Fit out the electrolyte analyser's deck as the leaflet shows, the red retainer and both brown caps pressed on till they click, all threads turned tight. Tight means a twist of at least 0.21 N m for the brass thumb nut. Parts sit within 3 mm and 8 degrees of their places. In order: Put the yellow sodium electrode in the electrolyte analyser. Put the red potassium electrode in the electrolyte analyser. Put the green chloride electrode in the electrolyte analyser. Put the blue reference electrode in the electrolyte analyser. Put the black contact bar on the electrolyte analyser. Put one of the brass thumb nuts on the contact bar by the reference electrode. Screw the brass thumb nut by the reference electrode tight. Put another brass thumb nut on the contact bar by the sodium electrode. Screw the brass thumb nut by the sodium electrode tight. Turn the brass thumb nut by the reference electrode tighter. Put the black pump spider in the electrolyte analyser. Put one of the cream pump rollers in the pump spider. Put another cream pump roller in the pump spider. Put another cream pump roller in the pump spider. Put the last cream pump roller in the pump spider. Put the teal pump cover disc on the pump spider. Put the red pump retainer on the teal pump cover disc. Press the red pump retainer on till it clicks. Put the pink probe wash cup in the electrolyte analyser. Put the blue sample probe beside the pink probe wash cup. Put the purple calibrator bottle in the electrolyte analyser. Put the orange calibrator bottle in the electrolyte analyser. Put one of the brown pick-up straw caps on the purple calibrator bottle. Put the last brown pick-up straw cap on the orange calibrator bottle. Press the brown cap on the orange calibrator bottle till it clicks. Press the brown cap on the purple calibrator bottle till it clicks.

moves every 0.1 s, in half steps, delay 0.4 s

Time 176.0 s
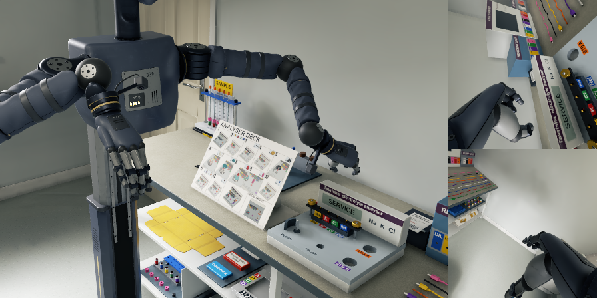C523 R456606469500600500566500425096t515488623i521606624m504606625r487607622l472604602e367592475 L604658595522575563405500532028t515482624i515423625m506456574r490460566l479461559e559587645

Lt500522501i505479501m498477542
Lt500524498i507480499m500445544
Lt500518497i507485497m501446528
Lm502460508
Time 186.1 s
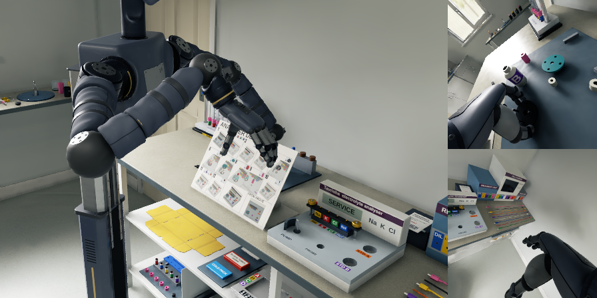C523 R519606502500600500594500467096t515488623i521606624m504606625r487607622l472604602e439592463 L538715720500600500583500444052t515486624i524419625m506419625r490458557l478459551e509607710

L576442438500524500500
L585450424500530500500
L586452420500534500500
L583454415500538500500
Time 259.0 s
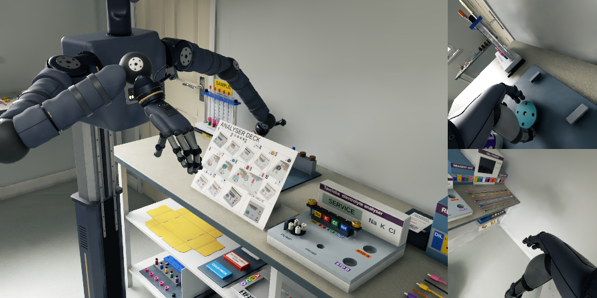C523 R478606493500600500583500444096t515488623i521606624m504606625r487607622l472604602e391592477 L542714756500600500551500414062t515491625i523414625m506414625r490460565l479461559e506605714

Li500505500m500505500
Lt500497500i500505500m500505500
Lt500501500i501500500m500505500
Lt500496500i500502500m500502500r500500499l500500499
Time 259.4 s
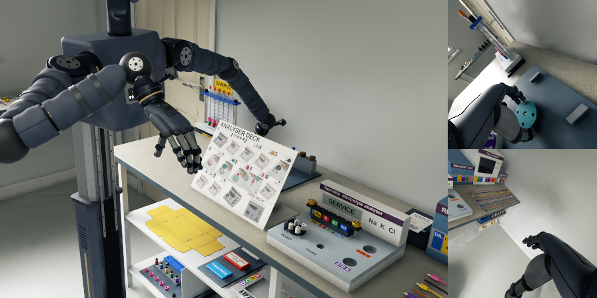C523 R478606493500600500583500444096t515488623i521606624m504606625r487607622l472604602e391592477 L542714756500600500551500414059t515491625i523417625m506417625r490460566l479461560e507604714

Lt500489499i500504500m500503499r500500497l500500497
Lt501483498i499507499m500505498l501500497
Lt501485498r500500497
L500498500t501485498i499509499m500509498r500500497l501499498
L500488500l500500498
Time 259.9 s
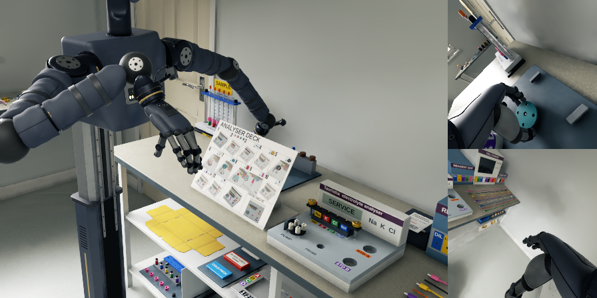C523 R478606493500600500583500444096t515488623i521606624m504606625r487607622l472604602e391592477 L542714756500600500551500414054t515491625i524421626m506422626r490460566l479461560e506604714

L500472498r500500497l500500498
L501452488500502500500r500500497l500500498
L503436472500504500500
L508424442500510500500m500507499r500499497l500499498
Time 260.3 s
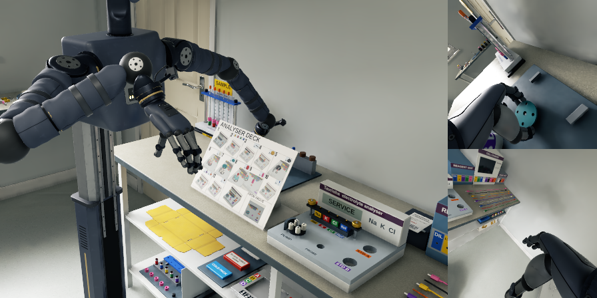C523 R478606493500600500583500444096t515488623i521606624m504606625r487607622l472604602e391592477 L542713756500600500551500414052t515488624i524421625m506422625r490460562l479460557e507604714

L513422415500516500500
L516424397500520500500
L515430390498522500500r499499499l500499498
L516432388498526501500
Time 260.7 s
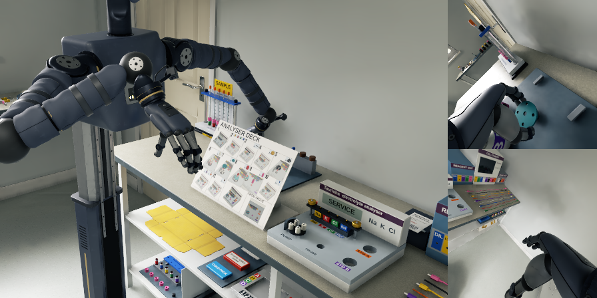C523 R478606493500600500583500444096t515488623i521606624m504606625r487607622l472604602e391592477 L542706754500600500550500414051t515489624i524422625m506422625r490460559l479460554e508593717

L516432387500528502500
L516432387500528500500m500508498r500498499
L516434387498528500500
L518434389498530501500
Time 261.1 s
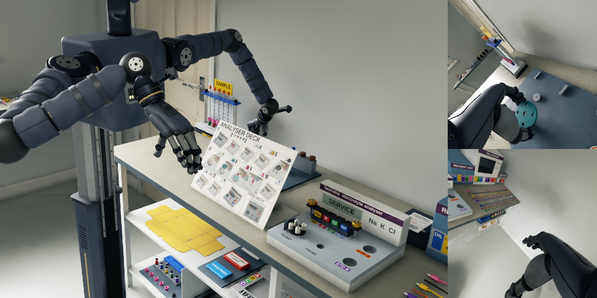C523 R478606493500600500583500444096t515488623i521606624m504606625r487607622l472604602e391592477 L545688733501600501537500407051t515489624i524422626m506422625r490459557l478459552e509576718

L516434388500530502500
L516434387500530500500
L516434387500532500500
L518434389500534502500
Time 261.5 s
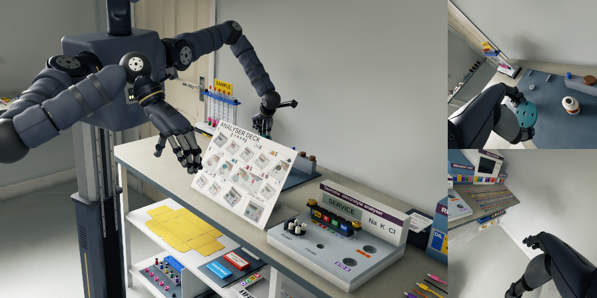C523 R478606493500600500583500444096t515488623i521606624m504606625r487607622l472604602e391592477 L549673709501600501518500402051t515489624i524422626m506422625r490457556l478458551e508569717

L517438393498532501500
L512454419498522500500
L507472448500514500500
L505484464500510502500e517522484
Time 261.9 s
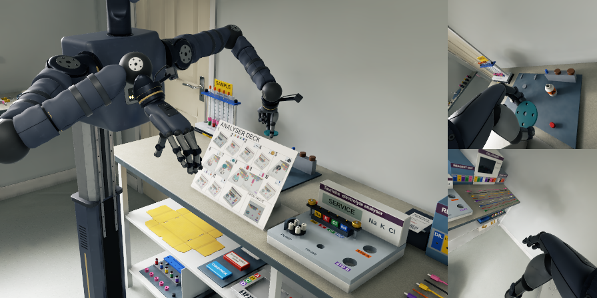C523 R478606493500600500583500444096t515488623i521606624m504606625r487607622l472604602e391592477 L552659686501600501495501400051t515489624i524422626m506422625r490457556l478458551e509575717

L504484466500510502500e523494481
L504482466500510500500e523484483
L504482466498510500500e524478479
L506484458498512500500e527480476
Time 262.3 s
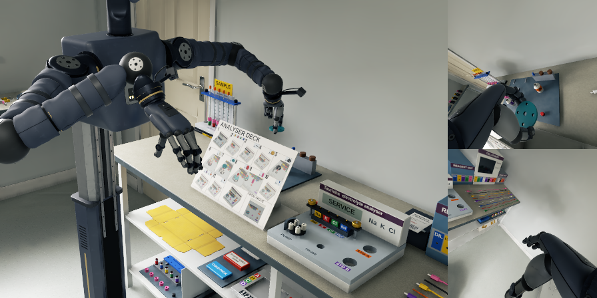C523 R478606493500600500583500444096t515488623i521606624m504606625r487607622l472604602e391592477 L555648668501600501478501403051t515489624i524422626m506422625r490457556l478458551e513590714

L509486438500518500500e539488460
L512492419500524500500e546500448
L516496403500528500500e552502435
L518500387500532500500e556504419
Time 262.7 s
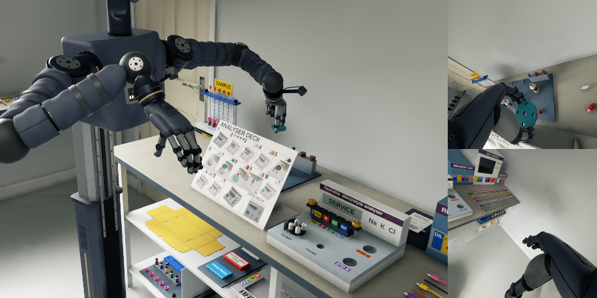C523 R478606493500600500583500444096t515488623i521606624m504606625r487607622l472604602e391592477 L556645661500600501470501404051t515489624i524422626m506422625r490457556l478458551e518588710

L519500375500534500500e557500407
L517500368500534500500e553488396
L518508372498534500500e545470396
L517532385498530500500e534484399
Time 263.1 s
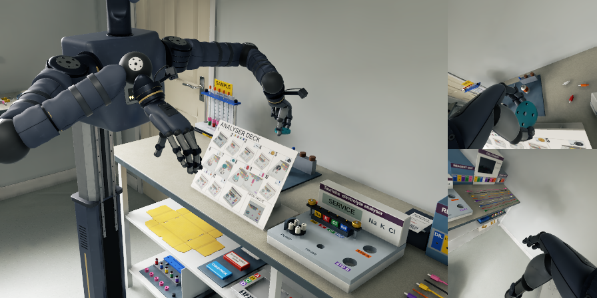C523 R478606493500600500583500444096t515488623i521606624m504606625r487607622l472604602e391592477 L558643645500600500455501411051t515489624i524422626m506422625r490457556l478458551e527587699

L515560401500524500500e523512409
L511586414500520500500e513538415
L511604424498518500500e506548421
L510612428498516500500e499556423
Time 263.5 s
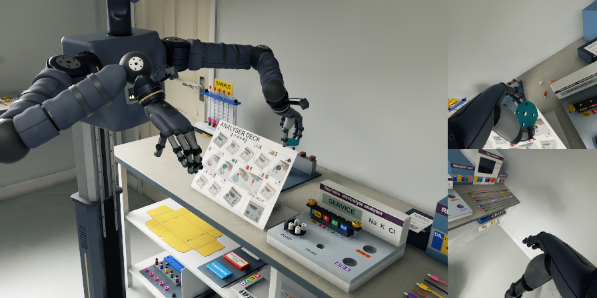C523 R478606493500600500583500444096t515488623i521606624m504606625r487607622l472604602e391592477 L563644618500600501434501425051t515489624i524422626m506422625r490457556l478458551e538584677

L509612432498514500500e493560424
L508608436498512500500e485568430
L507600446498510500500e480564439
L504586462498508500500e481550452
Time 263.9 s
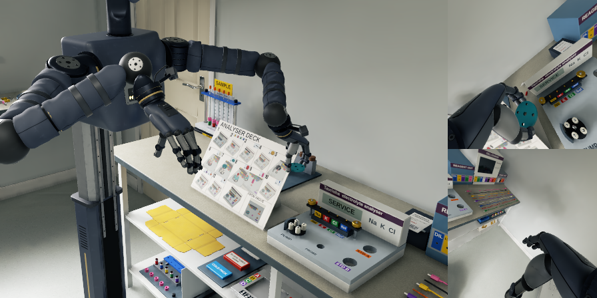C523 R478606493500600500583500444096t515488623i521606624m504606625r487607622l472604602e391592477 L566660599500600501423501436051t515489624i524422626m506422625r490457556l478458551e542590659

L503566478
L502544490
L500526498
hold
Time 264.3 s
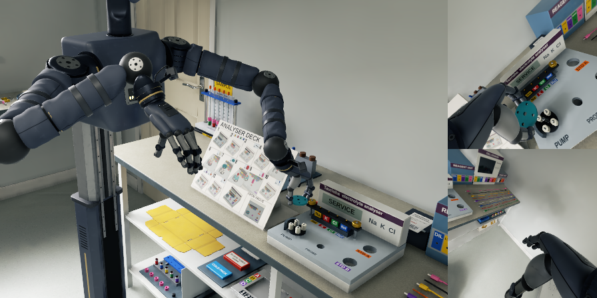C523 R478606493500600500583500444096t515488623i521606624m504606625r487607622l472604602e391592477 L568682584500600501418501443051t515489624i524422626m506422625r490457556l478458551e539603643

hold
hold
L500500502
L500502502499502498500
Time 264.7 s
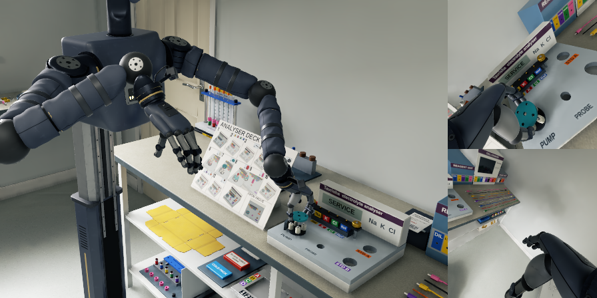C523 R478606493500600500583500444096t515488623i521606624m504606625r487607622l472604602e391592477 L568693581501600500417501445051t515489624i524422626m506422625r490457556l478458551e536608638

L499506504
L498510501
L498510500
L500512500
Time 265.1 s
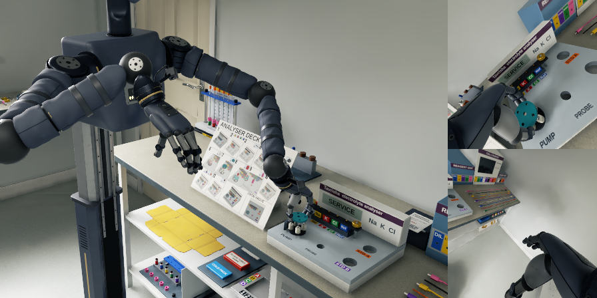C523 R478606493500600500583500444096t515488623i521606624m504606625r487607622l472604602e391592477 L568693581501600500417501445051t515489624i524422626m506422625r490457556l478458551e536608638

L500512500
L500512500
L500510500
L500510502
